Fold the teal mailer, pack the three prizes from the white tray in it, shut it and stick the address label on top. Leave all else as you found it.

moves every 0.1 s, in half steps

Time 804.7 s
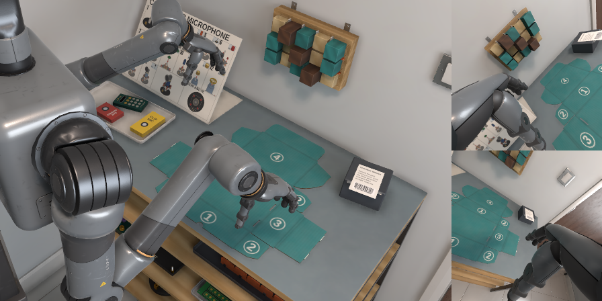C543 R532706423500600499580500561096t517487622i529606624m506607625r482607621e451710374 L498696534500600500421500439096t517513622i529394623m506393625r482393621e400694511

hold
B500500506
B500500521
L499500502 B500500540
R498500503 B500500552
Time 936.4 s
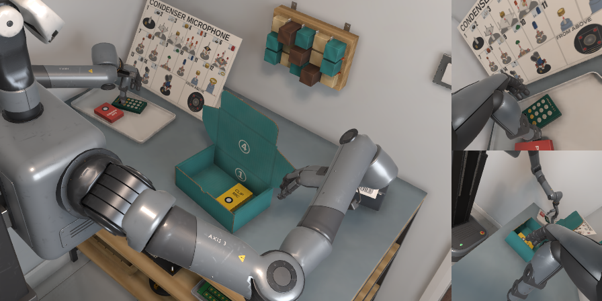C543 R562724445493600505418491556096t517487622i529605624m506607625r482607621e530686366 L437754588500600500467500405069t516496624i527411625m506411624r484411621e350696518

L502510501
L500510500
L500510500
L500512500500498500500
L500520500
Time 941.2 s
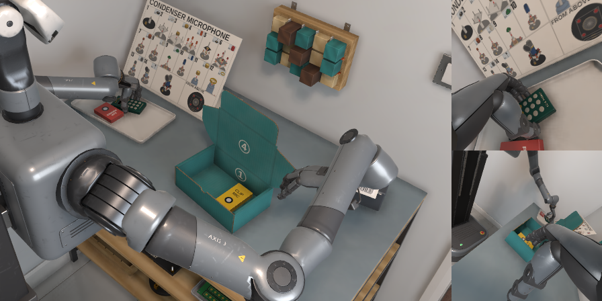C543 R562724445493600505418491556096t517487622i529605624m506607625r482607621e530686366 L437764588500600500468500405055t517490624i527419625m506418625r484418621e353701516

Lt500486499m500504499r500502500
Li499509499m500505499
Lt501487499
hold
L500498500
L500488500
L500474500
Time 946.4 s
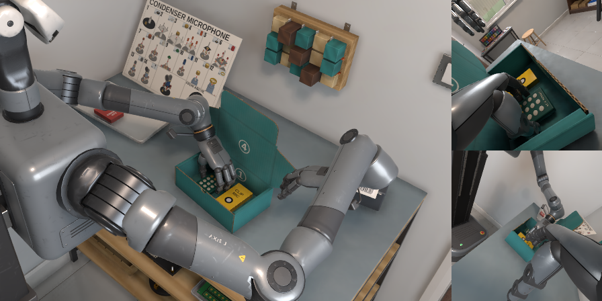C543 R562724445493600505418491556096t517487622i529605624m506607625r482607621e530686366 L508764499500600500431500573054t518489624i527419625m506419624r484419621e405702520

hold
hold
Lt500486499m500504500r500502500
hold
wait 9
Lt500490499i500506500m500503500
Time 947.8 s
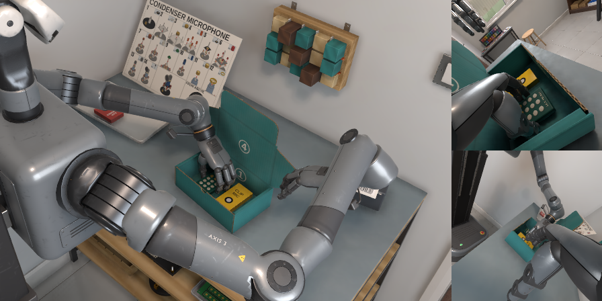C543 R562724445493600505418491556096t517487622i529605624m506607625r482607621e530686366 L508763499500600500431500573054t517489624i527420625m506419625r484419621e405702520

L500498500t500496500i500502500m500501500r500501500
L500496500t500501500i500499500m500499500r500499500
Lt500501500i500499500r500498500
L498496499t500502500i500498500m500498500r500497500
L498488499t500502500i500498500m500497500r500497500
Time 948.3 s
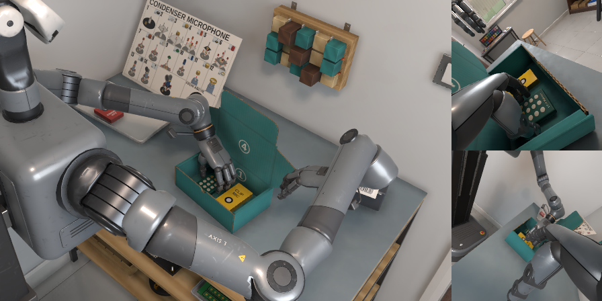C543 R562724445493600505418491556096t517487622i529605624m506607625r482607621e530686366 L508763499500600500431500573058t517492624i527418625m506417625r484417621e405702520

L499442502t500505500i501494500m500494500r499494500
L498394503t500510500i501489500m500489500r499490500e493460530
L480386510500498500500t500514500i501485500m500485500r499486500e476454535
L456408525500496500500t500516498i502484499m500483499r499484500
L421444551500494500500t500511498i501488499m500487500r499490500
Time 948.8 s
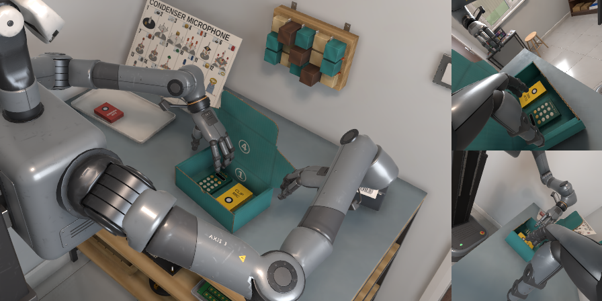C543 R562724444492600505418491556096t517487622i529605624m506607625r482607621e530686366 L501739503501600500430500571094t517508623i529398624m506398625r483399621e399694527

L393474574500494500500r499492500
L380492592499496502500m500497500
L379498604499496502500
L380502608
L382502609500498503500e411458495
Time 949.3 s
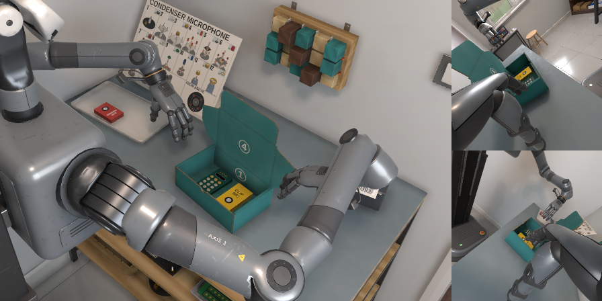C543 R562724445493600505418491556096t517487622i529605624m506607625r482607621e530686366 L470737529501600500427500568096t517512622i529396624m506393625r482393621e369687529

L383502607500496503500i500498499e423458492
L385504606e434464488
L389510599500496500500e445470486
L395516596500494500500e460478487
L397524595499494502500e471486488
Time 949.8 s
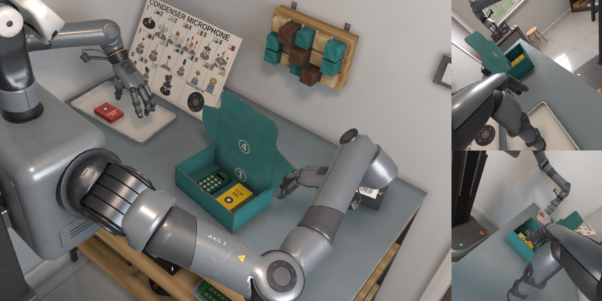C543 R562724445493600505418491556096t517487622i529605624m506607625r482607621e530686366 L441739556501600500424501565096t517512622i529398625m506393625r482393621e352678526

L399532594500494503500e482494491
L400538592502492501500e491502496
L407538583500492500500e498508496
L442524549
L479510517
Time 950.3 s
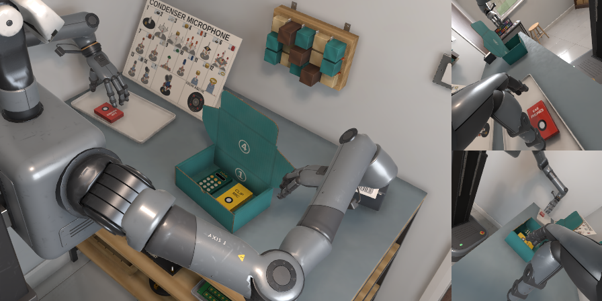C543 R562724445493600505418491556096t517487622i529605624m506607625r482607621e530686366 L419748575501600499421501561096t517512622i529398625m506393625r482393621e350678525

hold
hold
hold
hold
hold
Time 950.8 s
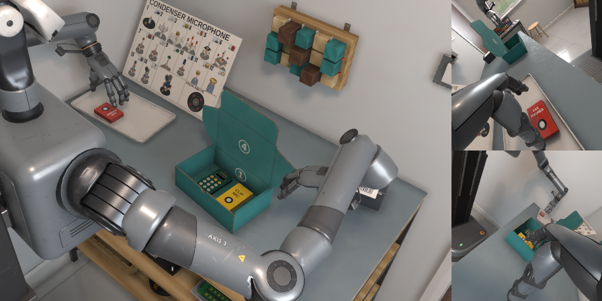C543 R562724445493600505418491556096t517487622i529605624m506607625r482607621e530686366 L419748575500600500421500561096t517512622i529398625m506393625r482393621e350679525

hold
hold
hold
hold
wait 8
L500504500
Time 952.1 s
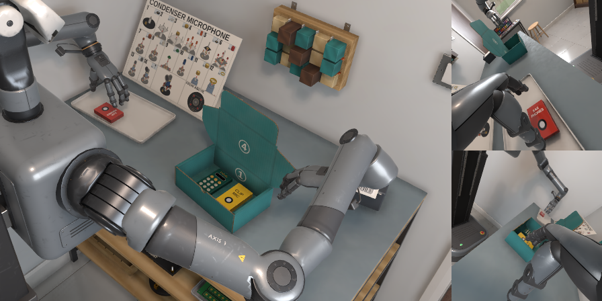C543 R562724445493600505418491556096t517487622i529605624m506607625r482607621e530686366 L420748575500600500421500561096t517512622i529398625m506393625r482393621e350678525

L503522500
L503542500
L503554500500502500500
L502556501
L500548500
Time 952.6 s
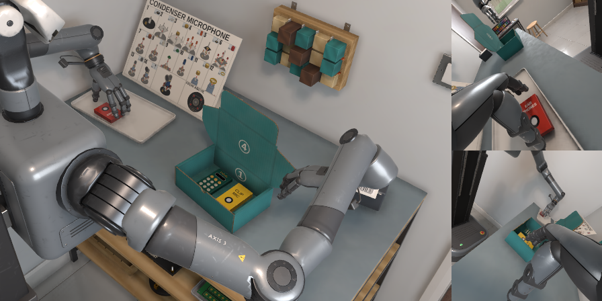C543 R562724445493600505418491556096t517487622i529605624m506607625r482607621e530686366 L420760575500600499421500562096t517512622i529398625m506393625r482393621e354684525

L498542499
L500524500
L500506500
hold
hold
L500500500
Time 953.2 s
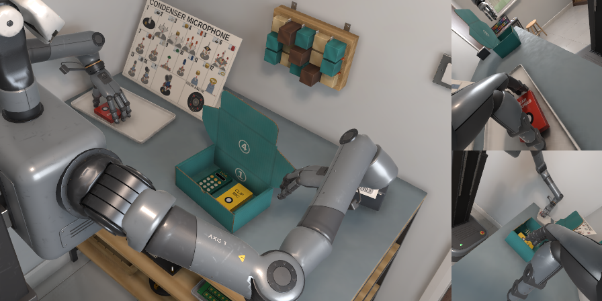C543 R562724445493600505418491556096t517487622i529605624m506607625r482607621e530686366 L420764575500600500421500562096t517512622i529398625m506393625r482393621e356687525

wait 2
Lt500497501i500501500m500503500r500503500
Lt500496501i500503500m500505500r500505500
Li500503500
Lt500496501i500500499m500505500r500504500
Lt500493500i500498498m500505500r500504500
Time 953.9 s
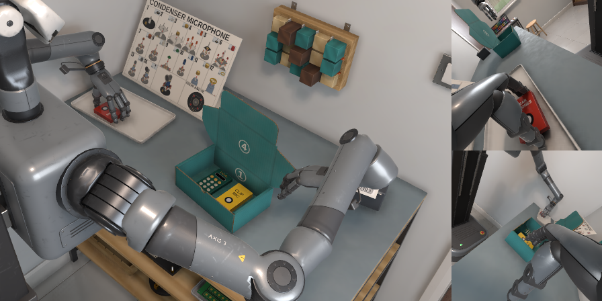C543 R562724445493600505418491556096t517487622i529605624m506607625r482607621e530686366 L420764575500600500421500562090t517508623i528406627m506398625r483399621e356687525

Lt500498501i501492498m500505500
Lm500505500r500504500
Lm500505500r500504500
Lt500501500m500505500
Lm500505500r500504500
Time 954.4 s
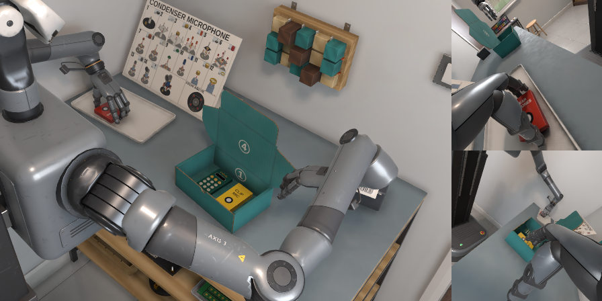C543 R562724445493600505418491556096t517487622i529605624m506607625r482607621e530686366 L420764575500600500421500562089t517507624i529397625m506406625r483405621e356687525

Lt500499500i500501500m500500499
Lt500493502i500503501m500501500
Lt500487503i500506502m500501500
Lt500486503i500506502m500503501r500501500
Lt500488502i500505501m500505500r500502500
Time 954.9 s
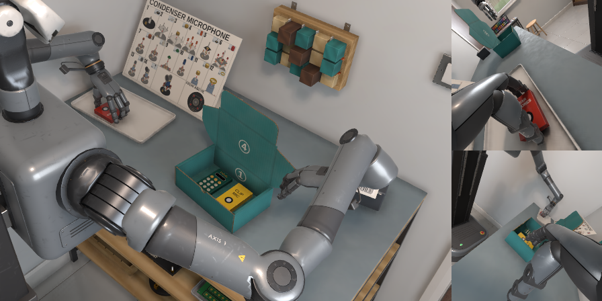C543 R562724445493600505418491556096t517487622i529605624m506607625r482607621e530686366 L420764575500600500421500562083t517503625i528403626m506405625r483406621e356687525

Lt500490502
hold
Lr500503500
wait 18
L500490500
L500478500
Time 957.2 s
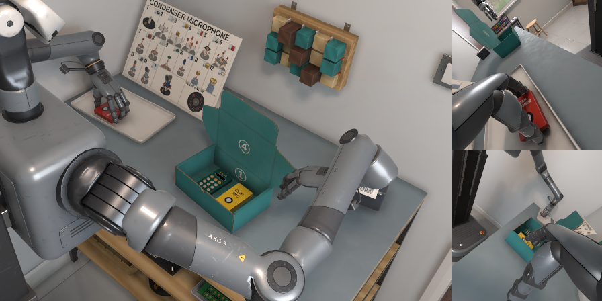C543 R562724445493600505418491556096t517487622i529605624m506607625r482607621e530686366 L420763575500600499421500562082t517504625i528404627m506407625r483407621e355687525

L500468500
L500460500
L501450498t499490502i501500500r500503500e486468505
L500446500e486466505
L500464500e490482500
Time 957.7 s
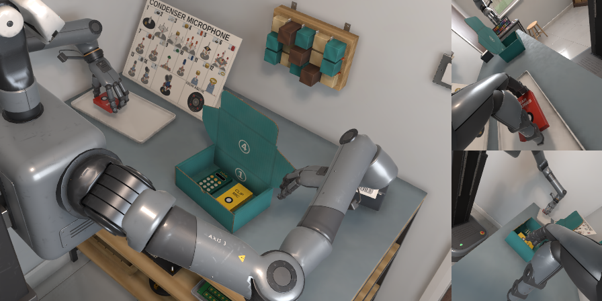C543 R562724445493600505418491556096t517487622i529605624m506607625r482607621e530686366 L420752575500600500421500562082t516504624i528404627m506407625r483407621e352680525

L498488499
hold
hold
hold
hold
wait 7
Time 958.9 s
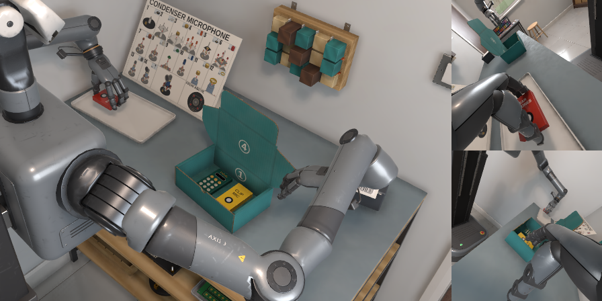C543 R562724445493600505418491556096t517487622i529605624m506607625r482607621e530686366 L420750575500600500421500562082t516504624i528404627m506407625r483407621e351680525

L542480461500502500500
L584462423500506500500
L601456406502506501500
L600460408500506500500e514496508
L601466406500506500500e524502511
